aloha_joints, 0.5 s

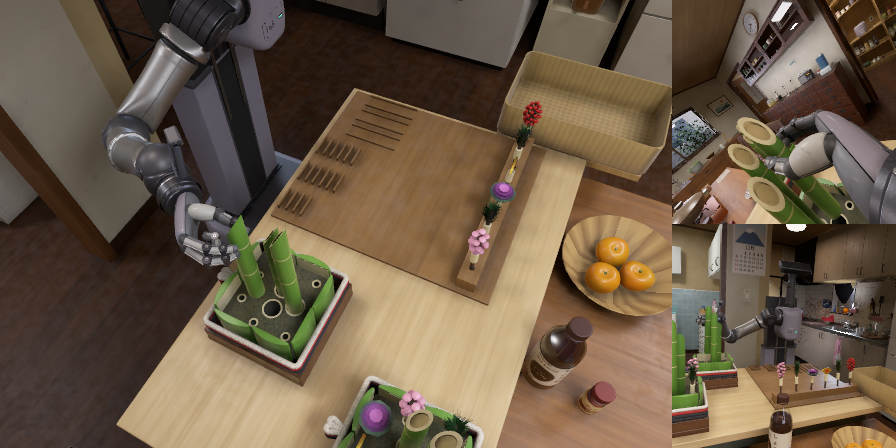R joints 150 129 63 109 47 34 -77, 423 -571 276, 99 16 -1, 16 -99 -1, 21, tips 12 23 104, 20 56 106, 6 57 105, -8 36 47. Torso joints 692. Base. Camera 733 -823 851, -29 48 -83, 89 46 -4
[2.615, 2.253, 1.105, 1.901, 0.816, 0.585, -1.344, 0.26, 0.012, 0.023, 0.104, 0.020, 0.056, 0.106, 0.006, 0.057, 0.105, -0.008, 0.036, 0.047, 0.692, 0.000, 0.000, 0.000]

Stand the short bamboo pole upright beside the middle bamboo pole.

[2.629, 2.285, 0.968, 1.850, 0.692, 0.444, -1.273, 0.08, 0.015, 0.046, 0.096, 0.018, 0.042, 0.101, 0.005, 0.045, 0.101, -0.008, 0.035, 0.047, 0.692, 0.000, 0.000, 0.000]
